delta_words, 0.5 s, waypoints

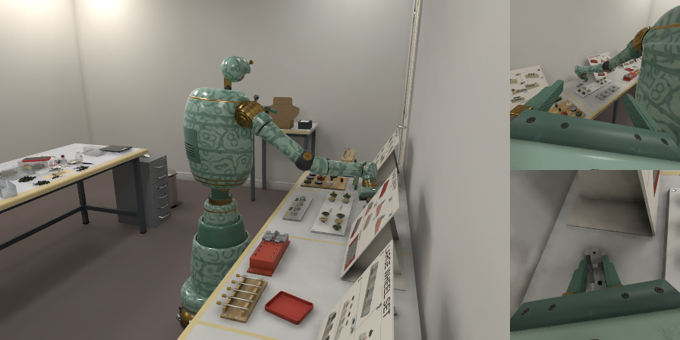R 512 641 1478, 6 75 -66, -100 0 -9, 27. L 62 312 2154, 43 7 -90, -88 25 -40, 110. Base. Camera 1469, 0 28 96, 100 1 0

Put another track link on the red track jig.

R down 2 tipaway 0 close 27 B500500500
